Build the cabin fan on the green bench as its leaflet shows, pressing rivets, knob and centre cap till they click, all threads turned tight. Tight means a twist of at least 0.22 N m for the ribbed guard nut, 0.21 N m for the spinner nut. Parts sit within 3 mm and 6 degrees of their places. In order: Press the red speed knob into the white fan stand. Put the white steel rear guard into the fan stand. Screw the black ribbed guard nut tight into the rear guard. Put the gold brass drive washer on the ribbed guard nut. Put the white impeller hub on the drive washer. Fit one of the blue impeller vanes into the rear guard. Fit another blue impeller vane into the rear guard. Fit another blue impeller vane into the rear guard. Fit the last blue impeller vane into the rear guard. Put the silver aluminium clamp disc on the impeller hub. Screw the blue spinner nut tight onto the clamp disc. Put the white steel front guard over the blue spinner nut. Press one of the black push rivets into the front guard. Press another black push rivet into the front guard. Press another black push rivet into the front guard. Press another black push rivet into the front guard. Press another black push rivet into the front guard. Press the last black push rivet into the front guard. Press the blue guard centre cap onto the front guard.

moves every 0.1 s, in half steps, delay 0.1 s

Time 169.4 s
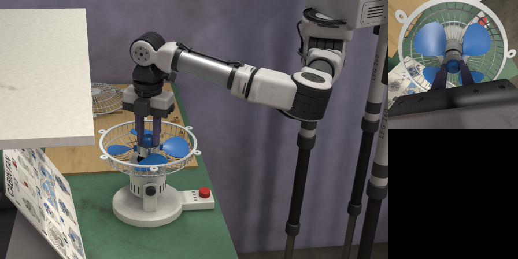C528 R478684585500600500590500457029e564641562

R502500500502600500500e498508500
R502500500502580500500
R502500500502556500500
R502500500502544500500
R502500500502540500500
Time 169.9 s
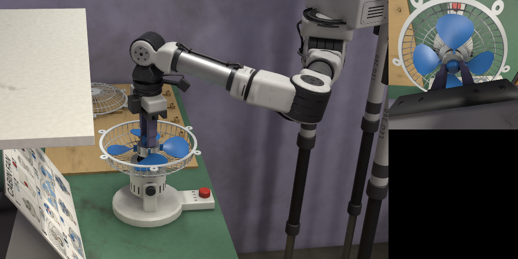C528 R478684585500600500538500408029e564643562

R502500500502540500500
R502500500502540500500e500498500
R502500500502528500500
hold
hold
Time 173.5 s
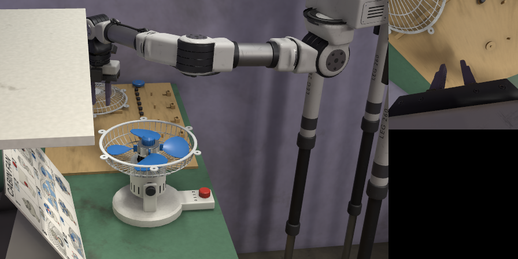C528 R434707683500600500600500497033e501645627

R466542570498470502500
R473538555500478502497e488518571
R484532531502486502500e496514540
R493524512
R498516500
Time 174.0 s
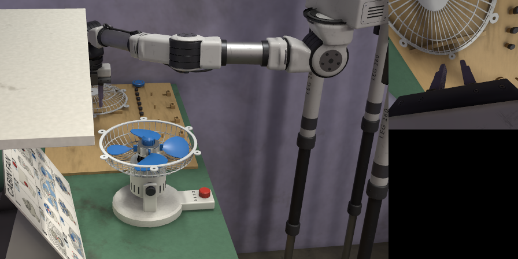C528 R428717698500600500598500518033e499650643

hold
hold
hold
R500508502
R500520502
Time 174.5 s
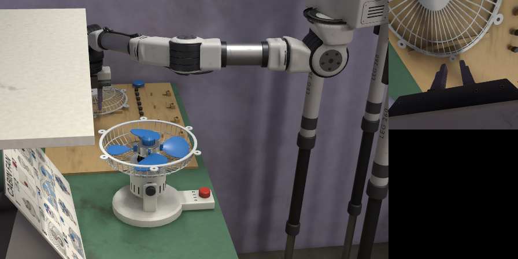C528 R428718698500600500598500518030e499651643

R502532502
R502536502
R502530502
R500520500498500500470
hold
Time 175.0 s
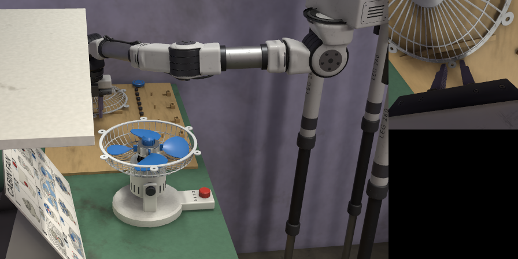C528 R428726699500600500598500518030e499655644

R500504500
hold
hold
hold
R500498500
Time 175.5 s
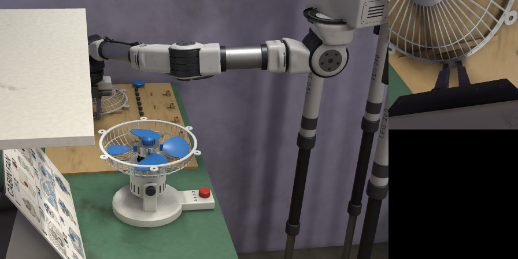C528 R428726699500600500598500518019e499655644

R500484502504500500500
R498464504508500500500
R498430508516500503500e502466466
R497400514524500503500e502454456
R495380520528500505500e502452460
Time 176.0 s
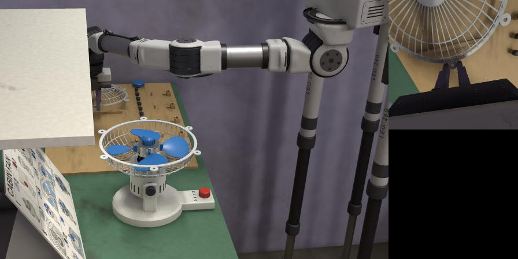C528 R427716700498600507598500518019e499652641

R493374528528500505500e506460470
R492372540528500505500e503462488
R490376548526500503500e504460506
R487382561522500503500e498458536
R486392571516500503500e497456562
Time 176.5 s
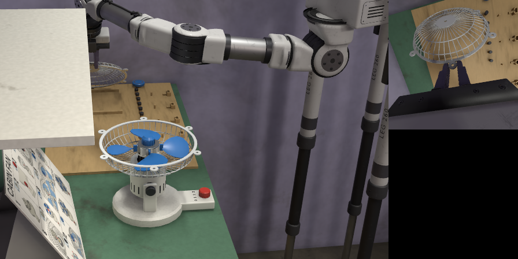C528 R425681711494594532598500518019e500639638

R486408575510500503500
R487420565
R496420530
R509414488
R535418448496500500500e511456438
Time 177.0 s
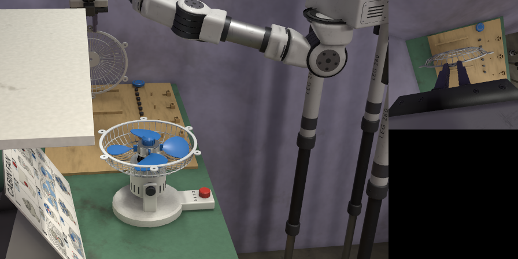C528 R424658722493593536598500517019e501628653

R564434427492500498500e515458397
R584452418488500497500e522462381
R594460417486502495500e530466387
R598462415486502495500e537466394
R594462415486500495500e543466404
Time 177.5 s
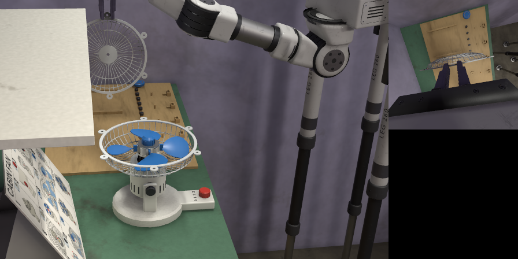C528 R442646704495596527599500517019e505620630

R587468410486500497500e547472412
R575470408488502497500e548478418
R557478405e546488422
R541480404496500498500e546494428
R529486403e543500436
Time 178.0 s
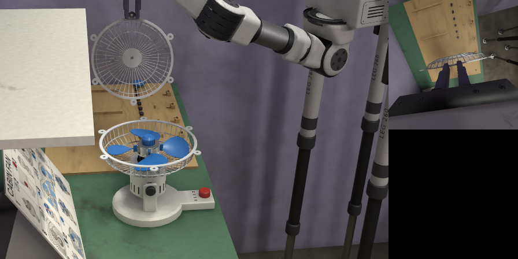C528 R462638677496598518599501517018e519613603

R521488407e543502442
R517490409500500498500e541506446
R517488411e541508450
R514486421e536504460
R511480434
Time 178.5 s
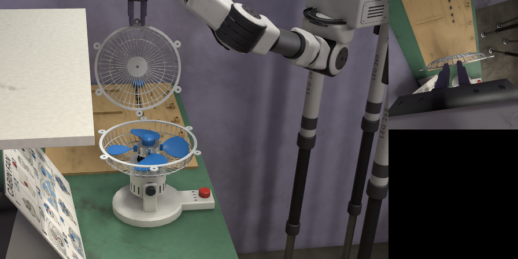C528 R466636656497598517599500517018e528615591

R508480454
R506484470
hold
R500498496
hold
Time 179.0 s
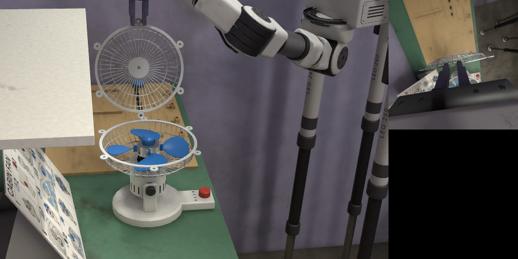C528 R468632647497598517599500517018e533615587

hold
R503492486
R506486468
R511474440e527494481
R516466417e537492476
R519468399e541494472
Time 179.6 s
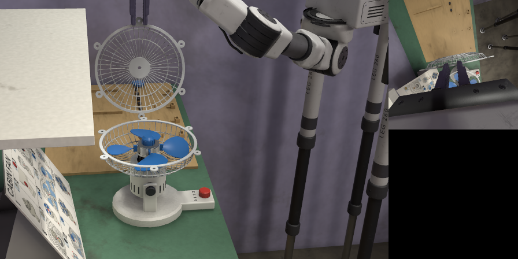C528 R470627636497598517599500517019e538614583

R519476393e542500470
R520486391496500498500e549486474
R520496389492500498500e553478479
R522508387488500497500e551486479
R522518387486500497500e541502478
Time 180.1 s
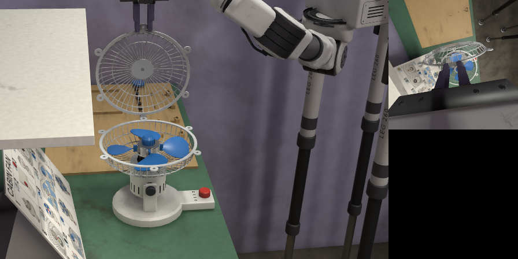C528 R474625608498599513599500517019e551611576

R519528393e539512476
R517536403496500500500e547504478
R516542413e545504480
R516542425e535514482
R511544434e525526481
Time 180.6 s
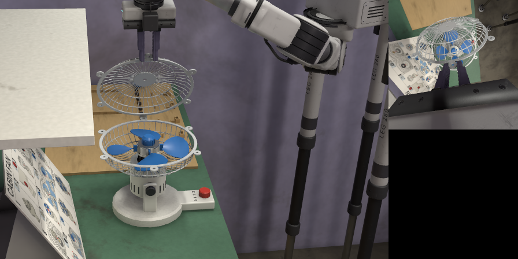C528 R478633585499600509599500517019e560613571

R509546440e521530481
R511556440498500500500e523528481
R511564440e531512488
R511562450e529508489
R508554460e521518489
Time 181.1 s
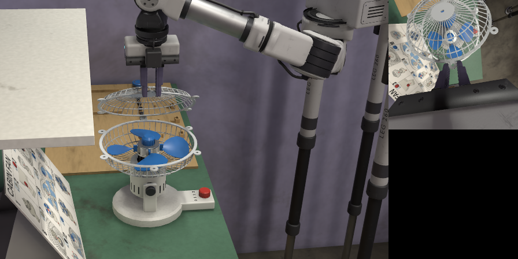C528 R481648569499600509599499517019e566619567

R508558464502500502500e515534485
R506568464506500502500e515542485
R506578466510500503500e513546485
R506580470512500503500e513552485
R505574476508500500500e511546489
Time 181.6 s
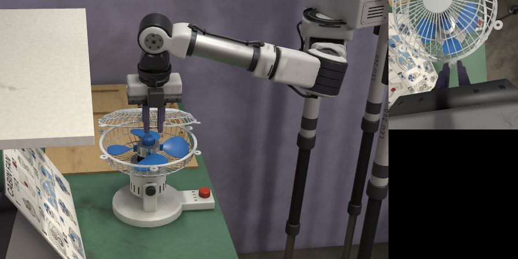C528 R482665560498599514599500517019e570628563

R505562482504500500500e508534492
R503544490
R500526494
R500512498
hold
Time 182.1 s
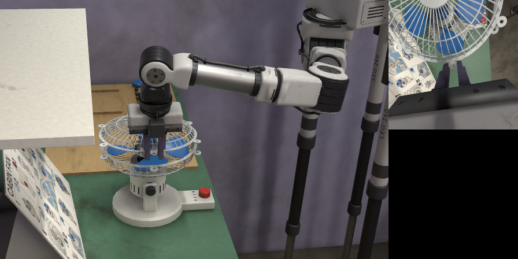C528 R483677556497598517599500516019e572636561

hold
hold
R500508496
R500518492
R503526488
R503526490
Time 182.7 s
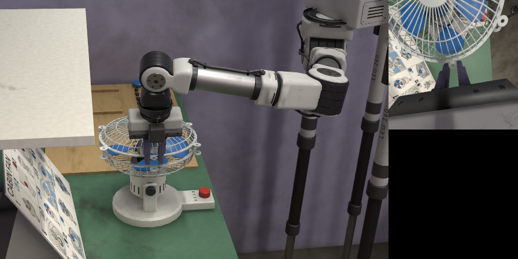C528 R483680555497598517599500516019e572638561

R502522492
R500516498
R500508498
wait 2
R500502500
R500500500500500500510
R500498500500500500507
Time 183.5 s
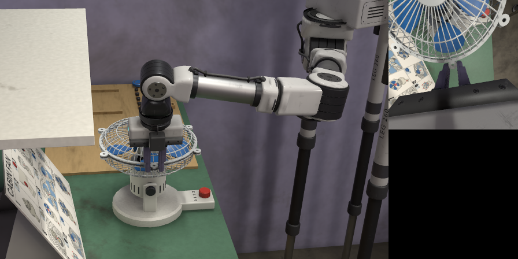C528 R483683554497598517599500517019e573640561

hold
hold
hold
hold
R500498500
R500484498e500482502
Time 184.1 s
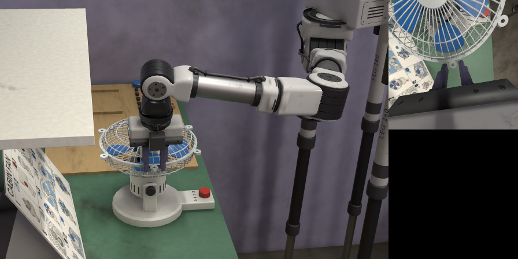C528 R483683554497598517599500517026e573640561

R500470498e496480502
R500458502e498476504
R497456512
R494460540498500500500
R490468572
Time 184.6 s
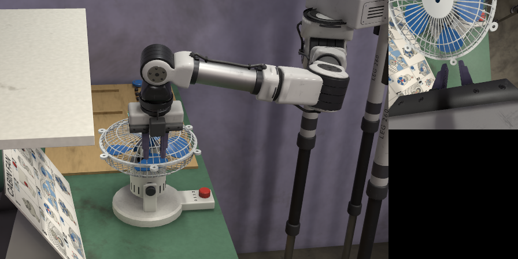C528 R483673557497599517599500517026e572634561

R487478601496500498500e496484504
R482488617496500498500e484478507
R482494625e476480509
R484498625496500500500e469484510
R482500625496500500500e461486512
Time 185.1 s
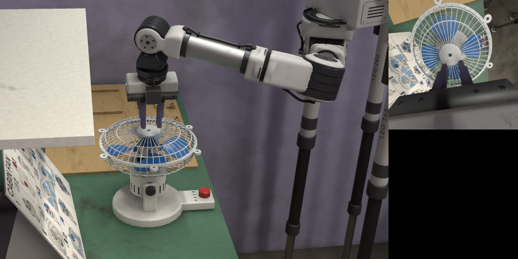C528 R480670584498599514599500517026e569631563

R482502625e453486516
R482508625498500500500e447488519
R484516623496500500500e441492523
R484528621496500500500e437494527
R484536619496500498500e432498531
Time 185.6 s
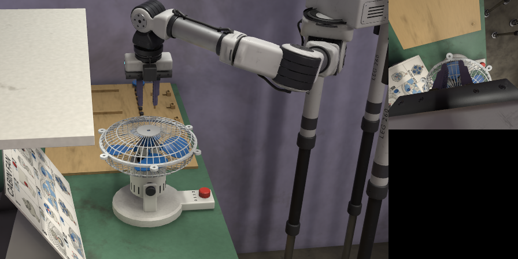C528 R476673616498600509599500517026e557627567

R484546617e428504534
R484552615498502500500e426510538
R484556613496502500500e424512544
R486558613496500500500e423510552
R486558613e423514558
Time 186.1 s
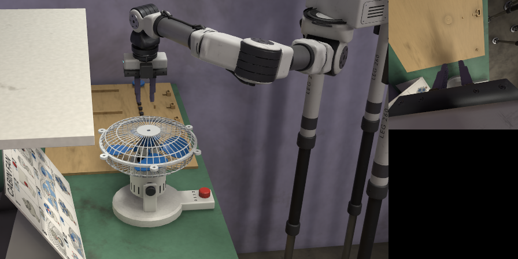C528 R472686647499600506599500516026e538628577

R486556611498500500500e423518566
R484556611496500500500e422522574
R484558611496500500500e426524580
R486556611496500500500e432524585
R486556611e435528593
